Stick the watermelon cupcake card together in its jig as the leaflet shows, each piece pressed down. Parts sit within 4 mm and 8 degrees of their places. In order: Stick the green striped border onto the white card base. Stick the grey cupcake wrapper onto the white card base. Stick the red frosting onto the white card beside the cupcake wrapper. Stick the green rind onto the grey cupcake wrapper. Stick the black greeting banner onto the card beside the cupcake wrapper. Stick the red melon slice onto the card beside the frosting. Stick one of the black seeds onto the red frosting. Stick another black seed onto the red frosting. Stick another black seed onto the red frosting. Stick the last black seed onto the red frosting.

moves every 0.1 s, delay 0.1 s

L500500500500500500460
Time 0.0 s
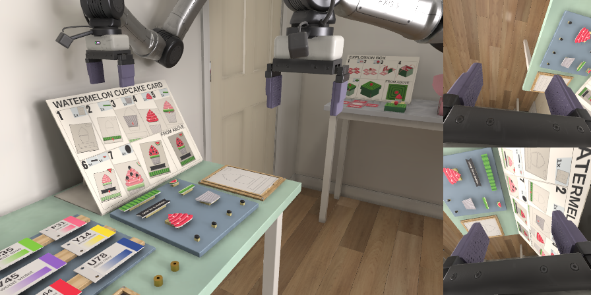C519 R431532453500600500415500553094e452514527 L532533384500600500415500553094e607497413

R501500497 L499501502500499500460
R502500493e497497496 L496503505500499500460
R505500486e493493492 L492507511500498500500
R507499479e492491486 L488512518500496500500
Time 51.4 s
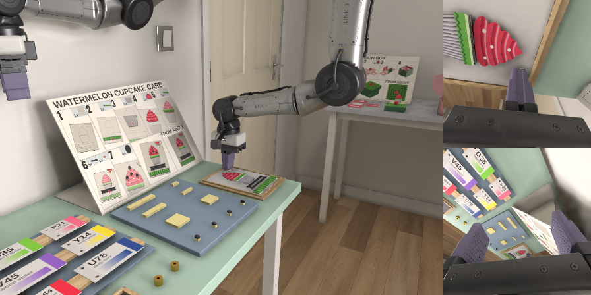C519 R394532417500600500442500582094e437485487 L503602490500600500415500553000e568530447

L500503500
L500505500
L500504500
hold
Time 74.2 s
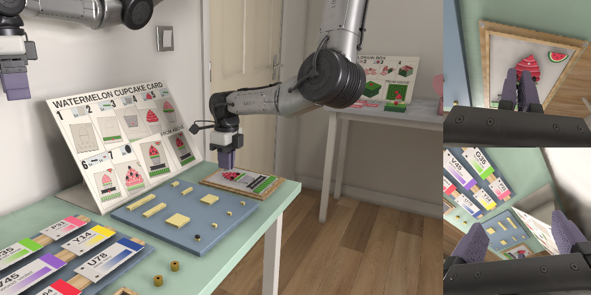C519 R394532417500600500442500582094e437485487 L502596475500600500553500585007e552525415

L501505504
hold
hold
L500500499500499500500
hold
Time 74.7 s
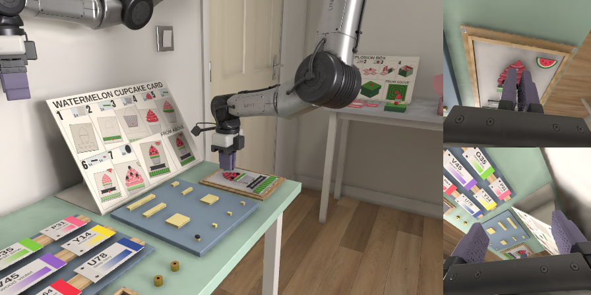C519 R394532417500600500442500582094e437485487 L502598479500600500553500585007e551526419

L500500500
hold
hold
L500506500
L500511500
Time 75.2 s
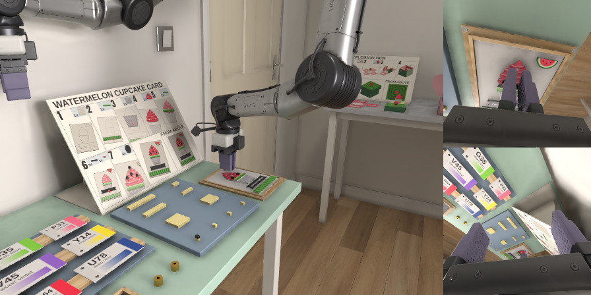C519 R394532417500600500442500582094e437485487 L502599479500600500552500585007e551526419

L500511500
L500509500500500500510
L500505499500500500507
L500501500
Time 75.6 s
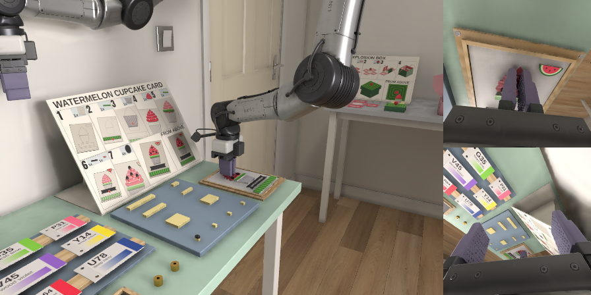C519 R394532417500600500442500582094e437485487 L502603478500600500552500585007e551527420

hold
hold
hold
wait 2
L500495500e497499496
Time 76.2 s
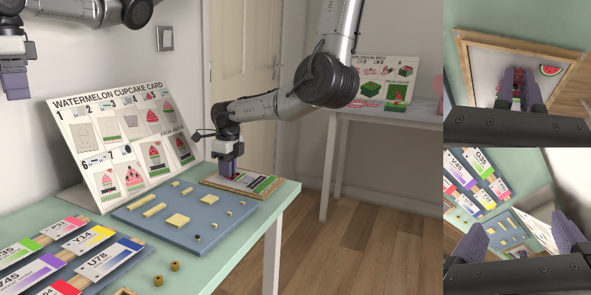C519 R394532417500600500442500582094e437485487 L502603478500600500552500585014e551527420

L500492500500500500486
L500494499
L501498500
hold
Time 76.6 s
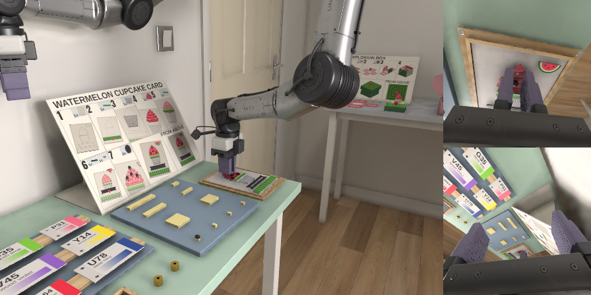C519 R394532417500600500442500582094e437485487 L502601478500600500552500585014e551526419

hold
hold
L500501500
L500503500
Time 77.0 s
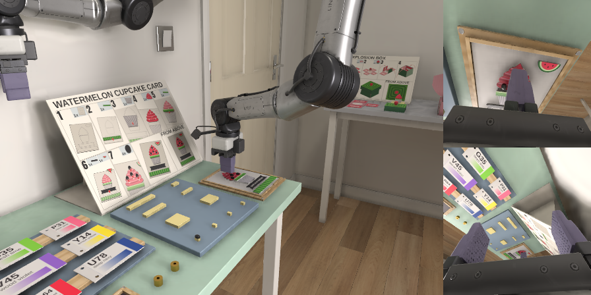C519 R394532417500600500442500582094e437485487 L502601478500600500552500585000e551526419

L500505500
L500504500
hold
L500501500
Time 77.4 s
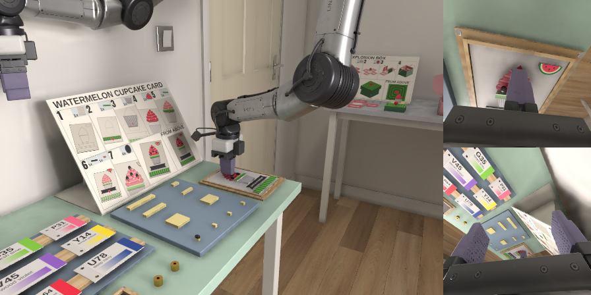C519 R394532417500600500442500582094e437485487 L502602478500600500552500585000e551526420

L500502500
hold
L500501500
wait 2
L500497500
L500492498500500500527
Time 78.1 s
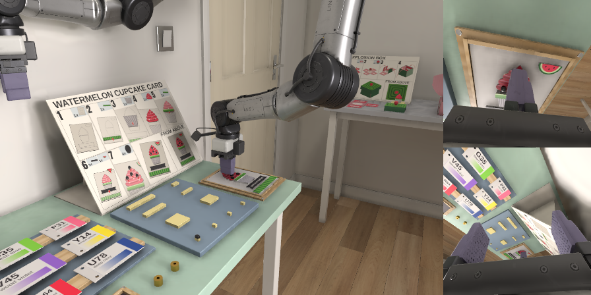C519 R394532417500600500442500582094e437485487 L502602478500600500552500585000e551526420

L497487490
L495484479500501500500
L491485464
L488488450
